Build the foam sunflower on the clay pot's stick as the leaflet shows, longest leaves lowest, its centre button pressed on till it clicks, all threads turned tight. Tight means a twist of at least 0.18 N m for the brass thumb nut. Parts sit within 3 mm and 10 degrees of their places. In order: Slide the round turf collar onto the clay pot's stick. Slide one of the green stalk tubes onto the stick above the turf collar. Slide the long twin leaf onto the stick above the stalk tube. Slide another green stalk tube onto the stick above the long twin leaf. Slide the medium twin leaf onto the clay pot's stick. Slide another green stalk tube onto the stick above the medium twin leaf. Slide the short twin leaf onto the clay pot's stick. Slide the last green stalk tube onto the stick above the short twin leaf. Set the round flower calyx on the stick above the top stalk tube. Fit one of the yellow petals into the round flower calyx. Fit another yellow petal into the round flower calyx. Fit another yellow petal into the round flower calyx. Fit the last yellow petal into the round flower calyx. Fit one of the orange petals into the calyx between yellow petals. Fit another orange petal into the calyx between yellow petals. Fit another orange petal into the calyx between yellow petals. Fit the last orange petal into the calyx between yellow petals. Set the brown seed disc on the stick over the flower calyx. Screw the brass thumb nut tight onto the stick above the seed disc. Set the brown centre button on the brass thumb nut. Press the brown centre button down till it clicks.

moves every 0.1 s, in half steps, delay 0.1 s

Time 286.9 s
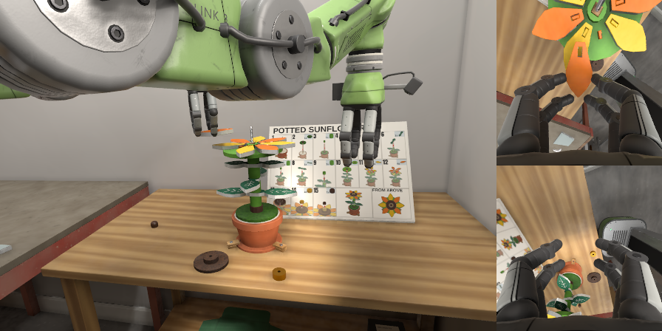C515 R548534387500600500452500412049t518467647i518532647m482532646r482468647e499490330 L470523426500600500530500405035t518524647i518474646m482484644r482516644e417487378

L518518440500462500500
L512512458497474499500
L506506478497486499500
hold
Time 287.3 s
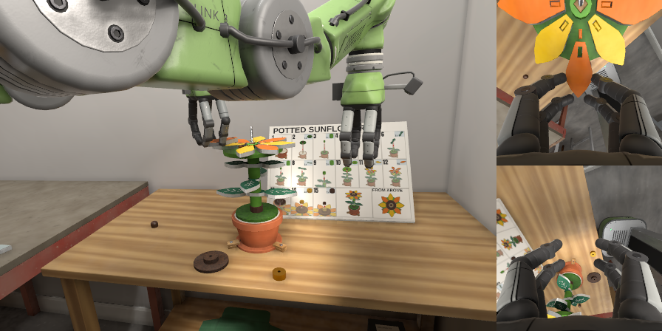C515 R548534387500600500452500412049t518467647i518532647m482532646r482468647e499490330 L474526415500600500553500415035t518524647i518474646m482484644r482516644e415490372

hold
hold
L510502508
L523506515499498498500
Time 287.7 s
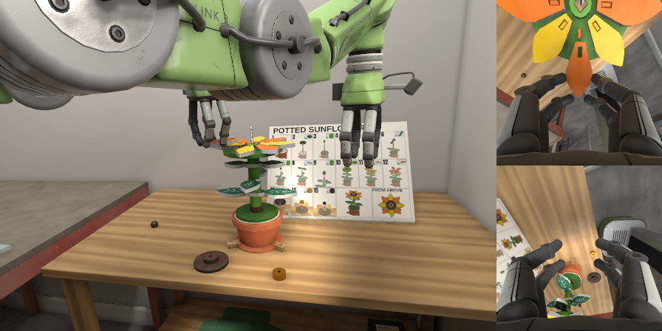C515 R548534387500600500452500412049t518467647i518532647m482532646r482468647e499490330 L474527415500600500553500415035t518524647i518474646m482484644r482516644e415490372

L523510515
L512512509
L502510503
L500506500
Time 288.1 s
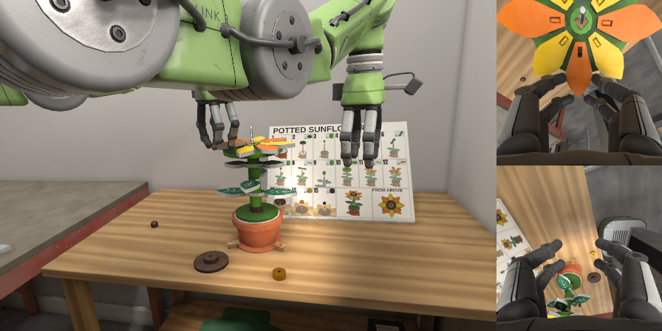C515 R548534387500600500452500412049t518467647i518532647m482532646r482468647e499490330 L478529418500600499554499416035t518524647i518474646m482484644r482516644e419491375

L497504499
L499506498
L499506498
L499506498
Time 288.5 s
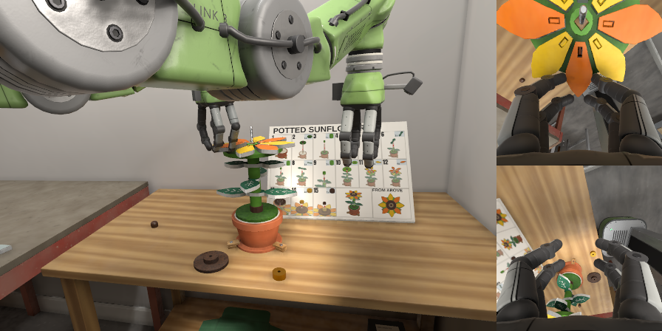C515 R548534387500600500452500412049t518467647i518532647m482532646r482468647e499490330 L478530418501600500554499416035t518524647i518474646m482484644r482516644e419492375

L499504498
L499504498
hold
L497500499
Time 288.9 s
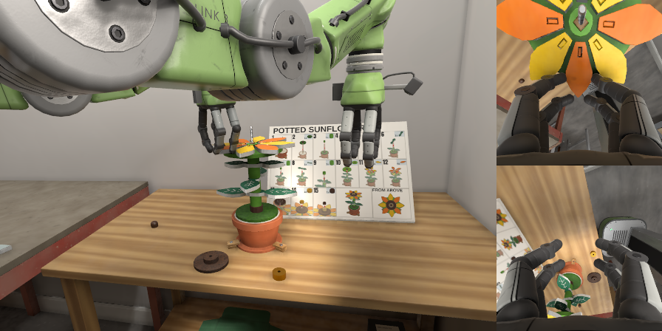C515 R548534387500600500452500412049t518467647i518532647m482532646r482468647e499490330 L479531418501600499554499416035t518524647i518474646m482484644r482516644e419493375

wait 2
Lt500494498i500509498
L497500502500498500500t500498500i500503500
Lt500501500i500499500m500499500
L497498499500500500500t500501500i500499500m500498500r500502500
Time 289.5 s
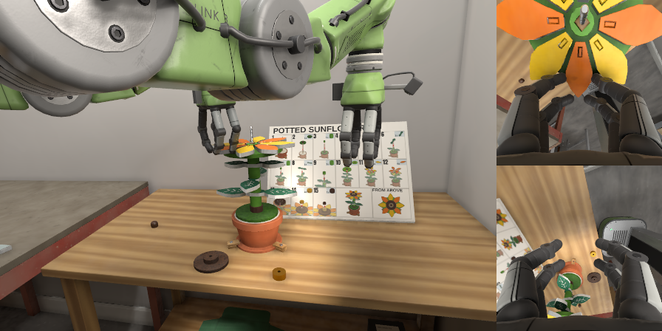C515 R548534387500600500452500412049t518467647i518532647m482532646r482468647e499490330 L479532418501600499555499416036t518525647i518473647m482484644r482516644e419493375

Lt500501499i500498499
L496498498t500501500i500499500m500498500r500502500
L492498495
L486498492
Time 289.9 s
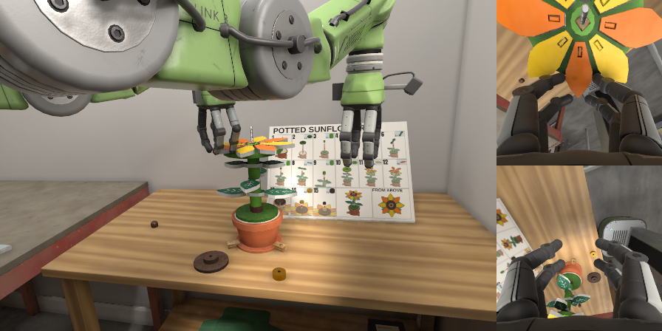C515 R548534387500600500452500412049t518467647i518532647m482532646r482468647e499490330 L478531418501600499554499416040t518527647i518471646m482482644r482517644e419493375

L482498490t500499500i500501500m500495501r500505501
L482496490i500502500m500494502r500507502
L489498493i500503500m500494502r500507502
Li500502500m500496502
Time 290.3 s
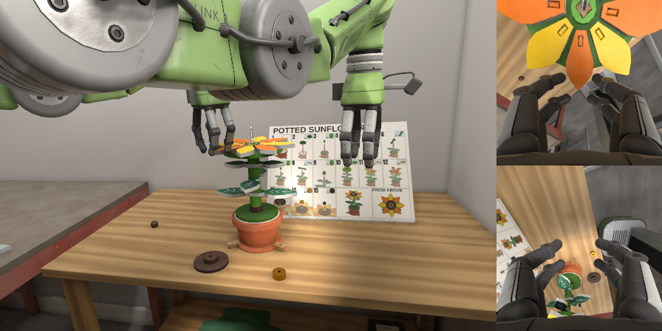C515 R548534387500600500452500412049t518467647i518532647m482532646r482468647e499490330 L475531416501600500554499416038t518526647i518472647m482478645r482522645e416493373

Lm500497501r500503501
hold
R499498498e500494500 Le500498500
R499488498e500484500 L497488499e500490500
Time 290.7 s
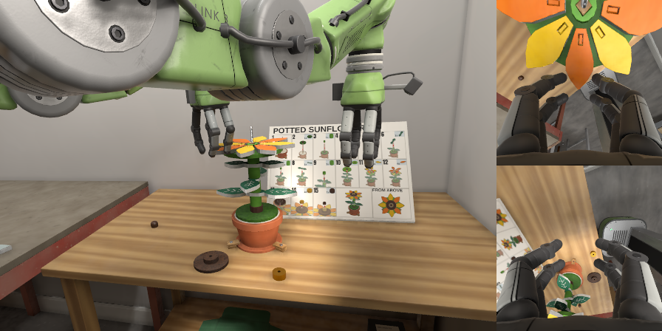C515 R548534387500600500452500412049t518467647i518532647m482532646r482468647e499490330 L475531416501600499554499416037t518526647i518473646m482474646r482526646e416493373

R497472499e501472502 L496472498e500474500
R497456499e501460502 L496454498e500460500
R497446499e501452502 L499446498e501450502
R498444497e501450502 L499444498e501448502
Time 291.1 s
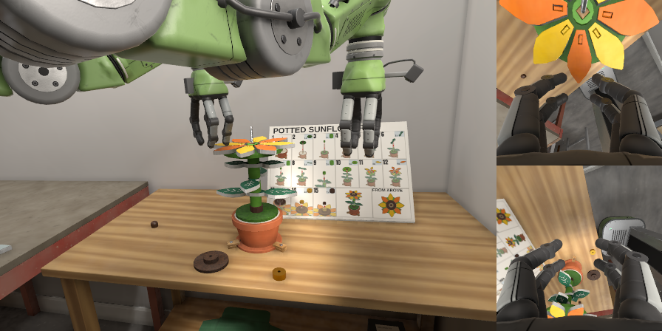C515 R548527387500600500452500412049t518467647i518532647m482532646r482468647e499485330 L475524416501600499554499416037t518526647i518473646m482474646r482526647e416488373

R499450498e501452502 L497452499e500452500
R499464498e500460500 L497464499e500462500
R497482499e500476500 L497482499e500480500
hold
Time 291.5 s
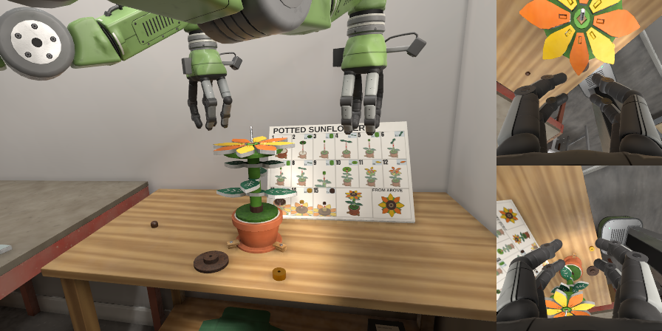C515 R548519387500600500452500412049t518467647i518532647m482532646r482468647e499475330 L475516416501600499554499416037t518526647i518473646m482474646r482526647e416478373

hold
hold
hold
R507508489 L493510481499512503500t500502500i500498500m500498500r500502500
R519522477 L489524458497524506500t500508500i500493500m500492500r500508500
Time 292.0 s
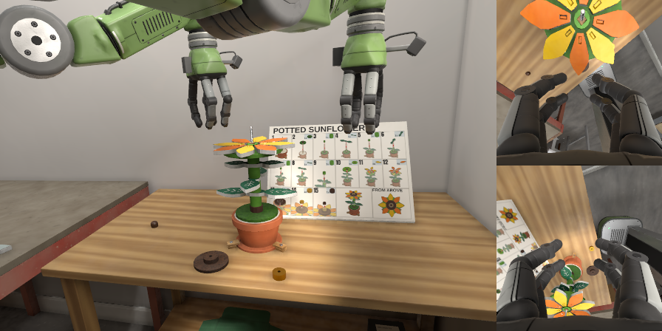C515 R548519387500600500452500412049t518467647i518532647m482532646r482468647e499474330 L475516416501600499554499416037t518526647i518473646m482474646r482526647e416478373

R530536464 L483540431495540512500i500493500
R536544458 L479552413494552517500
R532540463 L478562406495558519500
R523528472 L478568411496560521500
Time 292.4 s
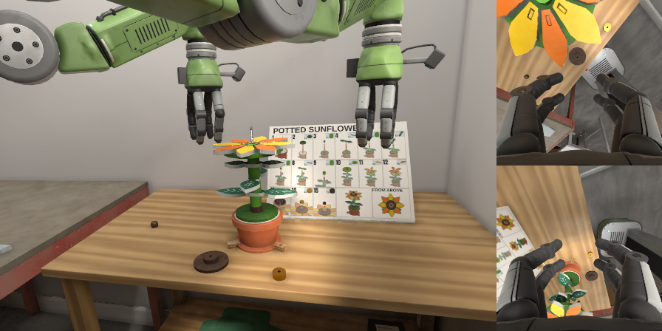C515 R554525381499600500452500412049t518467647i518532647m482532646r482468647e500478328 L472523404492600498531500405050t518534647i518467646m482467646r482533647e413481367

R512514486 L481574428499562522500
L485580446499562522500e497526483
R497498499499500498500e500498500 L491584468501562521500e505524488
L494586485504560519500
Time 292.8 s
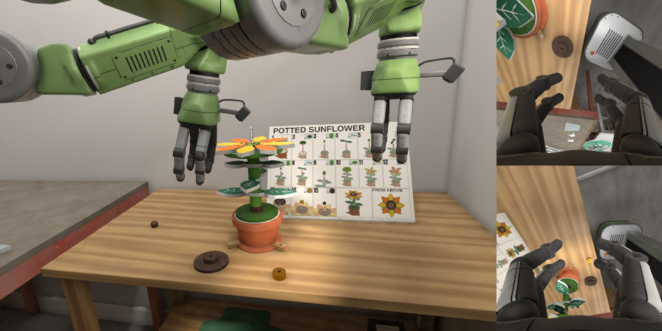C515 R557530377499600500452500412049t518467647i518532647m482532646r482468647e501480327 L468538389477597504487501401051t518534647i518466646m482466646r482534647e410487362

L498580501506554515500
L501570513507546512500
L502564522506540510500
L505558527507534508500
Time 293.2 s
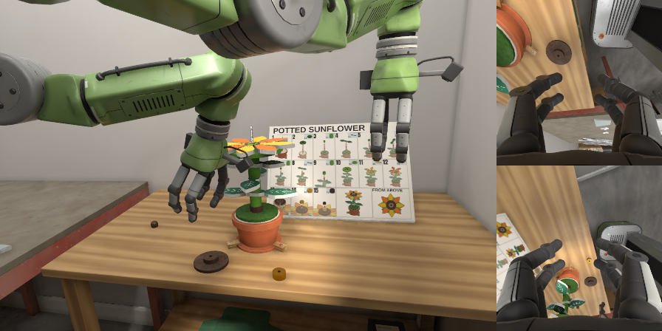C515 R557529377500600500452500412049t518467647i518532647m482532646r482468647e500480327 L468555389469593518451500413052t518534647i518466646m482466646r482534647e412495361

L504556530508532505500
L505556532508532505500
L505560536509534507500
L506564538510536506500
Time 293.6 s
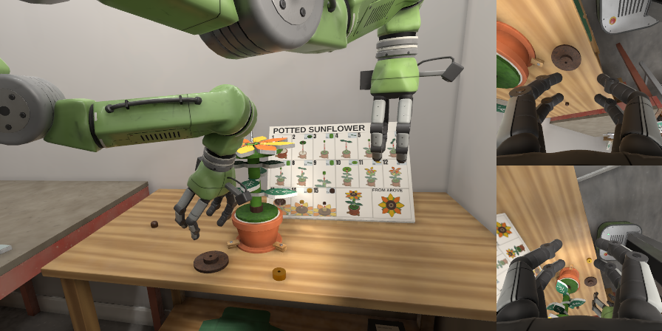C515 R557529377500600500452500412049t518467647i518532647m482532646r482468647e500480327 L469567395468590529431499427052t518534647i518466646m482466646r482534647e414502361

L504556535509534504500
L503544528508528502500
L500524516504516500500
L499508505
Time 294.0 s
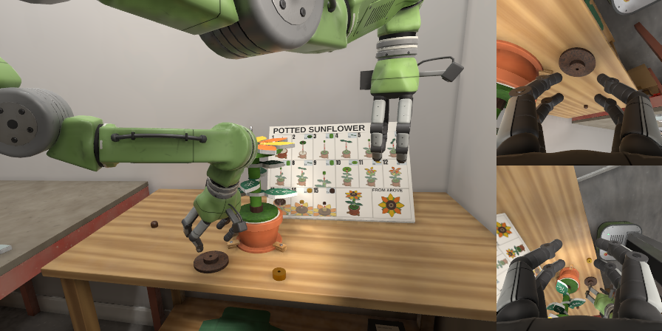C515 R557529377500600500452500412049t518467647i518532647m482532646r482468647e500480327 L471579402472587541416499445052t518534647i518466646m482466646r482534647e415506361

R497498499
hold
hold
hold
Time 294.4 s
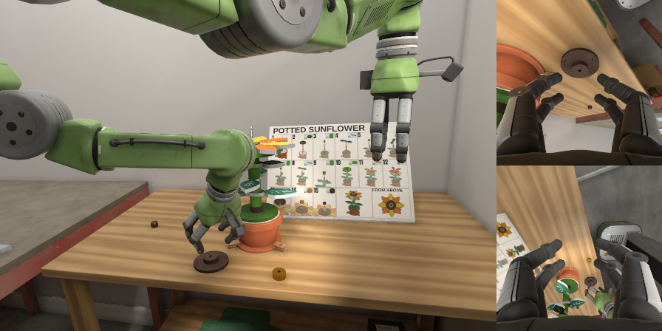C515 R557529377500600500452500412049t518467647i518532647m482532646r482468647e500480327 L471580403474586543415500447052t518534647i518466646m482466646r482534647e414506361

hold
R496498500
hold
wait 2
L492514507
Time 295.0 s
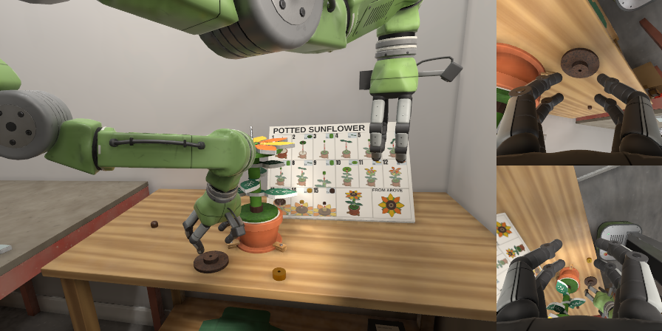C515 R557529378500600500452500412049t518467647i518532647m482532646r482468647e500480327 L471580403474587543415500447052t518534647i518466646m482466646r482534647e414506361

L487528517
L483538522
L484538524
L483536522
